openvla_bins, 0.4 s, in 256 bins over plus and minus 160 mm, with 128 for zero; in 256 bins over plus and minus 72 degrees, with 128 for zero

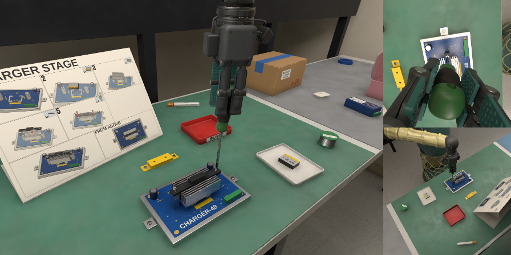R 68 -52 484, -3 86 51, 18 50 -84, 31. Base. Camera 440, 3 -86 -51

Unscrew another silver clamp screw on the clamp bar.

129 130 125 125 203 172 0 128 128 128
